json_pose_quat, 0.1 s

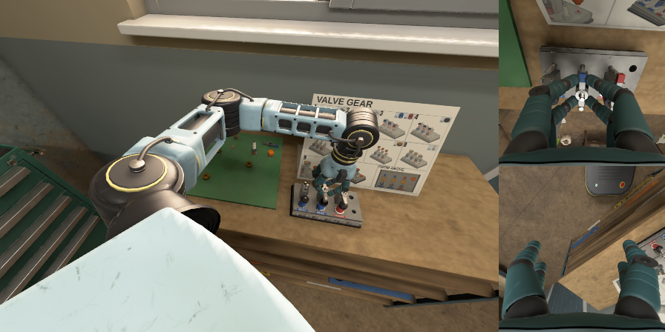R 376 -263 304, 0 0 -100, 0 100 0, 112, tips 19 -66 131, 19 66 131, -19 66 131, -19 -66 131. L 472 150 101, 0 0 -100, 67 -74 0, 6, tips 19 12 131, 19 -11 131, -19 -13 131, -19 12 131. Base. Head 51 50. Camera 102 59 566, 40 50 -77, 78 -63 0
{"right": {"position": [0.376, -0.263, 0.304], "rotation": [0.001, 0.000, -1.000, -0.001], "gripper": 0.112, "thumb": [0.019, -0.066, 0.131], "index": [0.019, 0.066, 0.131], "middle": [-0.019, 0.066, 0.131], "ring": [-0.019, -0.066, 0.131]}, "left": {"position": [0.472, 0.150, 0.101], "rotation": [0.001, -0.933, -0.361, 0.000], "gripper": 0.006, "thumb": [0.019, 0.012, 0.131], "index": [0.019, -0.011, 0.131], "middle": [-0.019, -0.013, 0.131], "ring": [-0.019, 0.012, 0.131]}, "base": [0.000, 0.000, 0.000], "head": [0.889, 0.875]}

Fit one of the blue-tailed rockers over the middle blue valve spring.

{"left": {"position": [0.471, 0.150, 0.099], "gripper": 0.000, "thumb": [0.019, 0.007, 0.129], "index": [0.019, -0.003, 0.128], "middle": [-0.019, -0.005, 0.127], "ring": [-0.019, 0.003, 0.128]}}
